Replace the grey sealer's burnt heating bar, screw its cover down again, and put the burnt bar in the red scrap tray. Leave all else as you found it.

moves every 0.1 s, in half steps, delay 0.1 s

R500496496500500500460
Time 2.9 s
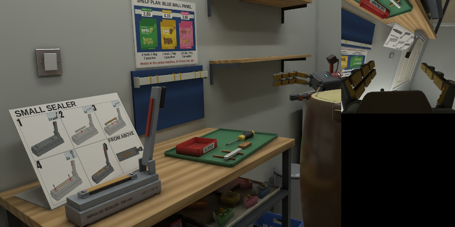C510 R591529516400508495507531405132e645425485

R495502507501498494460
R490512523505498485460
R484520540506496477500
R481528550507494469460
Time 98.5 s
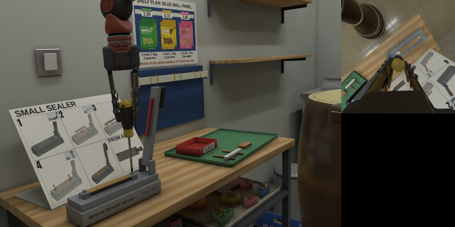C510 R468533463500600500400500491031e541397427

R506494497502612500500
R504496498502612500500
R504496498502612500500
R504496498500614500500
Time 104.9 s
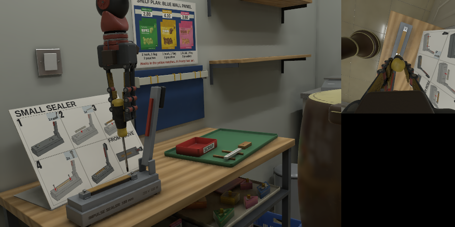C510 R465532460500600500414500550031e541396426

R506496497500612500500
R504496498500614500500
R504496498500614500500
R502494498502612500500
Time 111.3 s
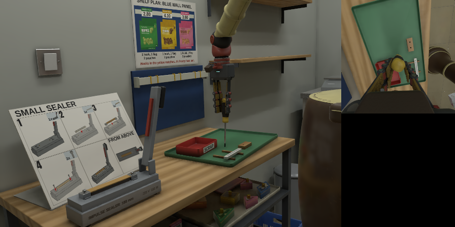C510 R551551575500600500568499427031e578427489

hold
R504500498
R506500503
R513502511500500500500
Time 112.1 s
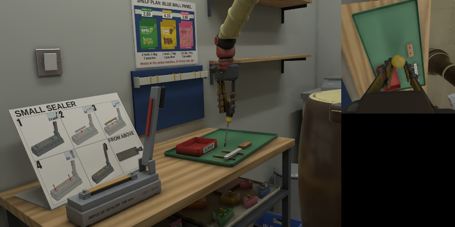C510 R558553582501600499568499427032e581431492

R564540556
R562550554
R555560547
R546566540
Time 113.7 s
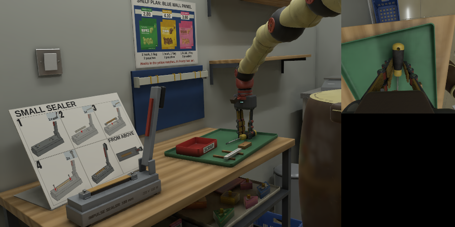C510 R580587603500600500568500427030e592476506

hold
hold
hold
hold
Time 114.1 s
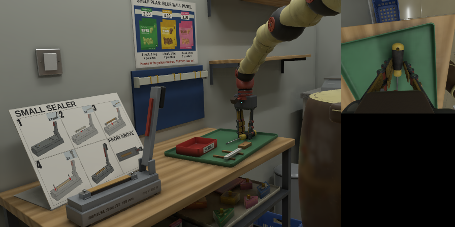C510 R581587603500600500568500427035e593476506

hold
hold
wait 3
R499494494
R497494492
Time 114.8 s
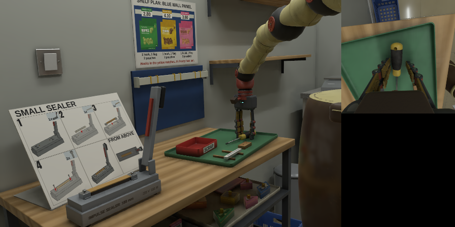C510 R580587603500600500568500427048e593475506

R495494492
R497494492
hold
hold
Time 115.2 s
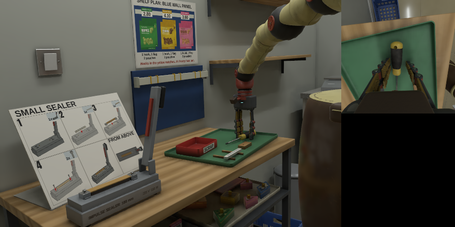C510 R580587602500600500568500427048e592475506

hold
R500458496500500500488
R497426494502500500500
R493428489510500501500
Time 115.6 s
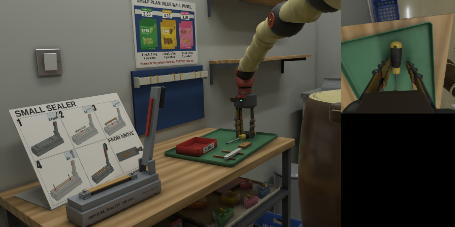C510 R580583603500600500568500427048e592472506

R489464471518498502500
R487482467522498502500
R480484458524500504500
R470488441529500505500
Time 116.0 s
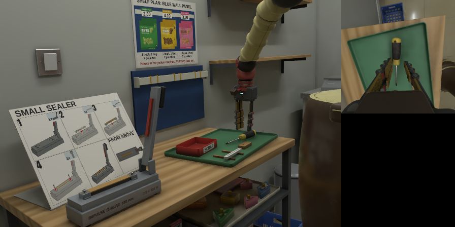C510 R578575598498599514569511428036e592451501

R460488423533500507500
R451488410535498509500
R446488403535498511500
R446492399535498513500
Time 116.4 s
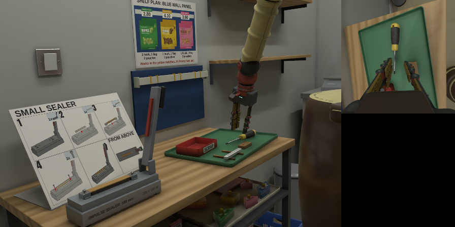C510 R569573581492592538568532434036e589432488

R446492401536498515500
R446494401536498517500
R444492401534496519500
R444494401532494521500
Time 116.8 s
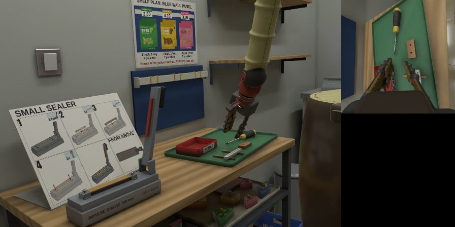C510 R557572560482578560564556447036e584424475

R446494403528494521500
R446492403518494520500
R446488403508492517500
R444488403499492514500
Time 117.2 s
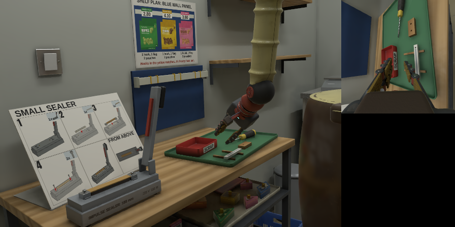C510 R545571538470563571556572460036e577426466

R444490403493492513500
R446488403489492511500
R446486405489490511500
R448488403489490513500
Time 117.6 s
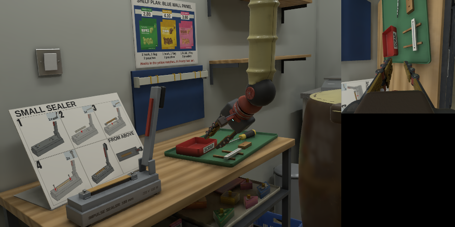C510 R533569517461563566552575459036e571422457

R448490401487490513500
R450488402487490513500
R450488402487490511500
R452488398487490511500
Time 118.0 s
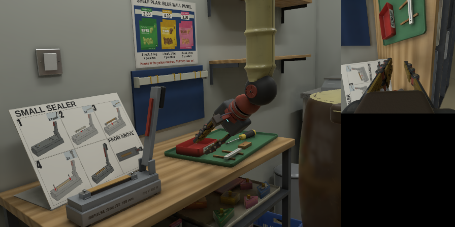C510 R523567496451565558548576456036e565418447

R452488398485490512500
R452488400483490512500
R448486403481490508500
R441486407474490497500
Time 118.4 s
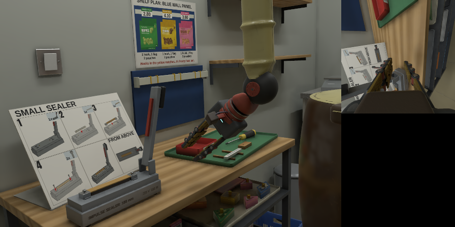C510 R512564474442566548545575451036e559415437

R429484414469490487500
R420484423466492479500
R411484432467494475500
R402482445471494471500
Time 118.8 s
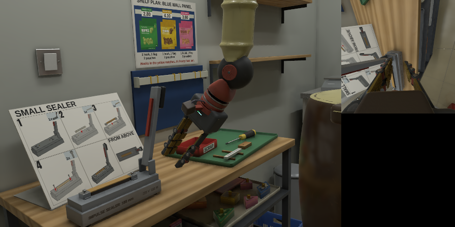C510 R497562456448580529555558440036e555406425

R395484458473496468500
R391484472477496466500
R390486485480498464500
R393488490484498463500
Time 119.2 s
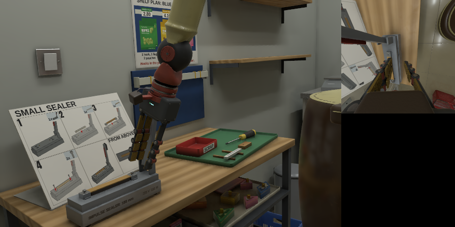C510 R475560449468594513567532433036e546402421

R403498493484498463500
R428512499484498463500
R454518500487500469500
R480512500494500482500
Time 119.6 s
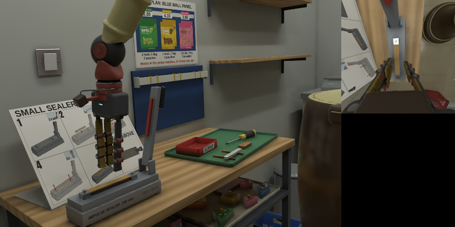C510 R456562448496600502573504432036e529412423

hold
hold
hold
R500496500
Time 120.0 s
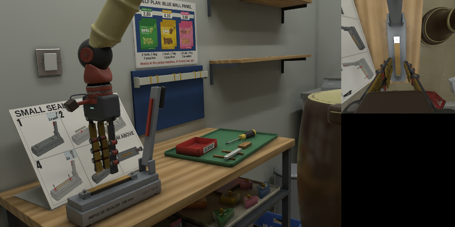C510 R455563447501600501573500431036e524417424

hold
R498498502
R500500504
R502498504
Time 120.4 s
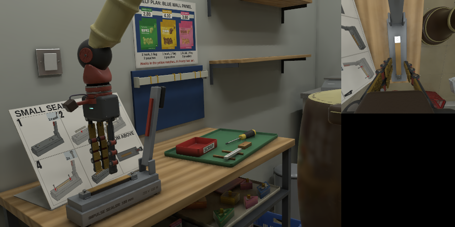C510 R454563448501600501573500431036e524417424

hold
R502496500
hold
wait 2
R504496500
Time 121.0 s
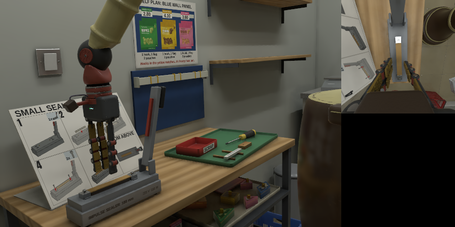C510 R454563449500600501573500431036e523418424

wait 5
R506496497
R508494497
hold
hold
hold
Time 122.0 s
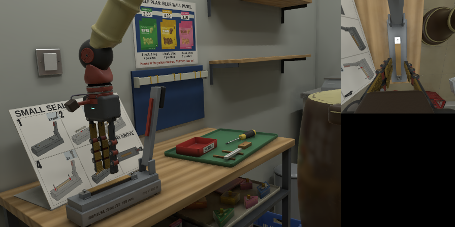C510 R455563448500600501573500431036e524417424

hold
hold
R504496498
hold
hold
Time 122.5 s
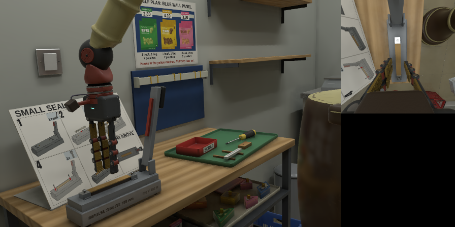C510 R455563448500600501573500431036e524417424

hold
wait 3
R502520500
R502544500498500502500
R504552498
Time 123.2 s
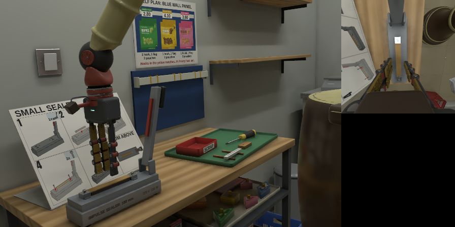C510 R455566448500600500573500431036e523418424

R502536500
R504516498
hold
R504496498
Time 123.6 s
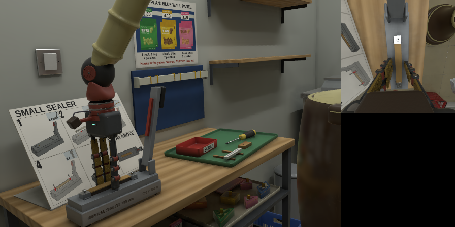C510 R455574448500600500573500431036e521424426

hold
hold
hold
R502496500500500500474
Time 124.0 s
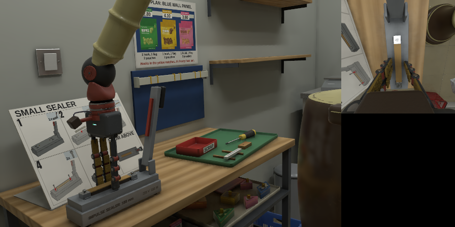C510 R455574448500600500573500431036e521424426

hold
hold
R504496500
hold
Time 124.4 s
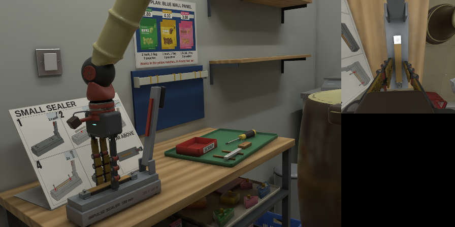C510 R455574448500600500573500431031e521424426

hold
hold
hold
hold
